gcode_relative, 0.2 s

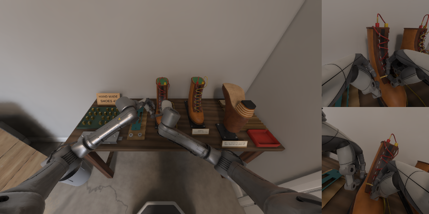R 679 -3 98, 43 20 -88, 90 -10 42, 0, tips 19 45 123, 19 58 125, 7 48 73, -11 45 65. L 675 47 101, 3 -60 -80, -99 8 -10, 5, tips 17 -35 122, 19 -66 124, 7 -46 80, -11 -43 71. Base. Head 0 42. Camera 139 1 616, 74 0 -67, 0 -100 0

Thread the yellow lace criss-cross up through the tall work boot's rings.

T1 G91 G1 X0.6 Y0.8 Z-0.9
